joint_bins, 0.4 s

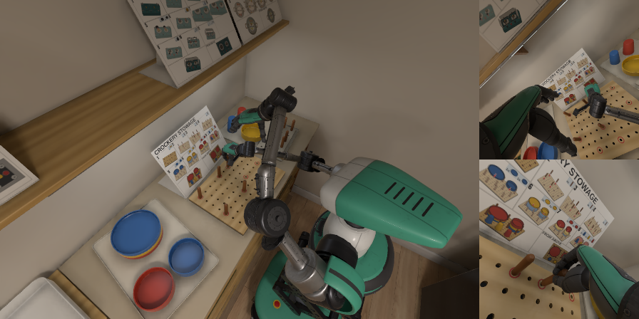R joints 65 26 -47 89 20 -86 45, 654 -149 980, 15 -10 -98, 98 -14 17, 4, tips 14 40 125, 21 54 124, 2 65 127, -10 40 66, -21 39 60. L joints 137 5 -80 64 -91 101 -121, 485 -58 1326, 0 0 -100, -100 0 0, 96, tips 15 12 123, 21 -106 124, 4 -106 125, -13 -107 122, -28 -104 102. Torso joints 247. Base. Camera 190 495 1895, 34 -56 -75, -83 -55 4

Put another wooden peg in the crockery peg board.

124 129 127 128 125 132 130 0 128 128 128 128 128 128 128 128 128 128 128 128 128 128 128 128 128 128 128 128 128 128 255 128 128 128 128 128 128 128 128 128 128 128 128 128 128 128 128 128 128 128
